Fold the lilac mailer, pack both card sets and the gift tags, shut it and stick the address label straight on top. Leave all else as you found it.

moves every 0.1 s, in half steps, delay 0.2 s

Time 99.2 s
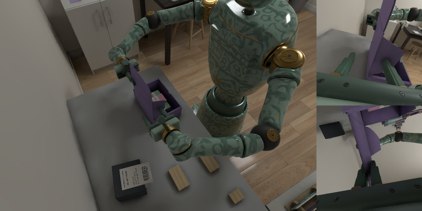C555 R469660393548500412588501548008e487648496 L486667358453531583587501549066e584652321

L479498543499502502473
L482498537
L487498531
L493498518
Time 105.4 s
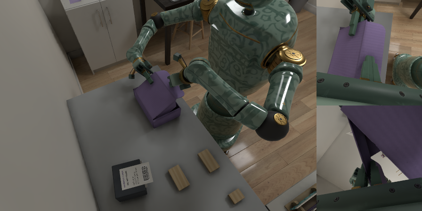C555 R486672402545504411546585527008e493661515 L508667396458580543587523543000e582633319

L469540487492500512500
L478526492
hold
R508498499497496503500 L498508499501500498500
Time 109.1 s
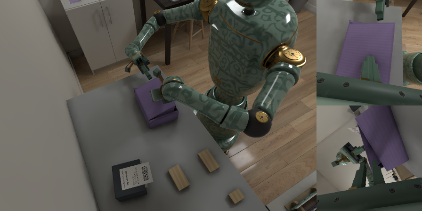C555 R482677417544503410527595516015e498662526 L493677387473582551593508536000e573637325

R497496510515508492500 L507532501
R499494504522512487500 L506530500
R500492503526514482500 L503526500
R500492503530514481500 L503520500
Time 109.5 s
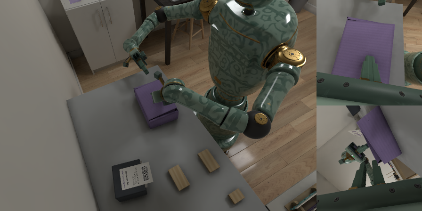C555 R477676426542506409531593521015e499659531 L494681388473582551593509536000e574640325

R499492504530516481500 L503512500
R500492506530518481500e500454521 L503510500
R502492504532516480500e499454517
R500492503532516480500
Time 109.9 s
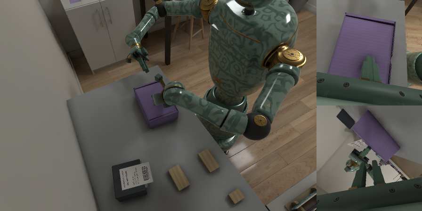C555 R477675427535518408544584533015e500653536 L494684388472581551593509536000e574642325

R497492503531516479500
R499492504530516481500
R499492504531516482500
R500492503531518479500
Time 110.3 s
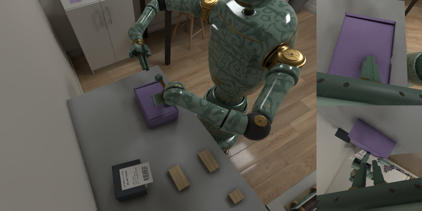C555 R477674428526535410562565544015e499644538 L494684388472581551593509536000e574642325

R500492503531518479500
R500492503531516479500
R499492504532516480500
R499494504532516480500
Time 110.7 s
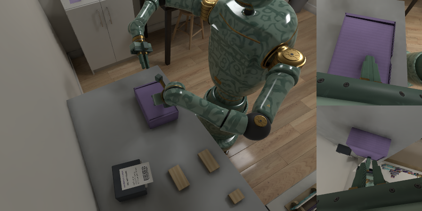C555 R477672429522551416576545547015e498637538 L494684388472581551593509536000e574642325

R500494503531518479500
R500492503531518479500
R500492506530516481500
R500492506528514482500
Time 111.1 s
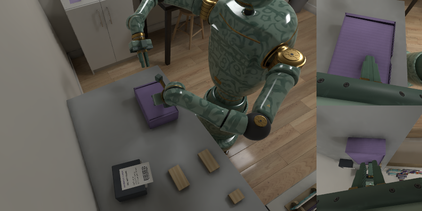C555 R477671430521563426585526546015e496631535 L494684388472581551593509536000e574642325

R500494503522512487500
R500496500515508492500
R500498500510504495500
hold
